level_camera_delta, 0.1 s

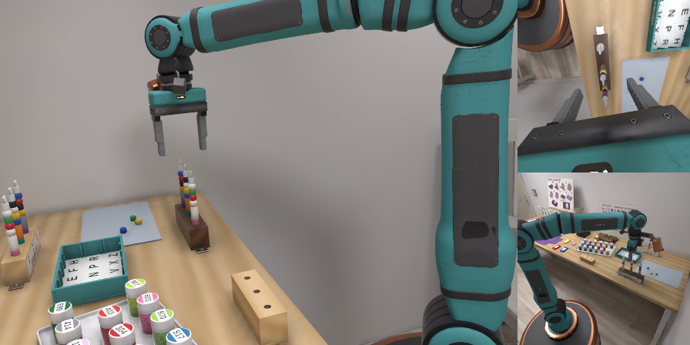R -173 179 938, 0 100 0, -89 0 -46, 80. Base. Camera 379, -1 25 97, 100 6 0

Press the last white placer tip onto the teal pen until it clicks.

R501463500 B500500500
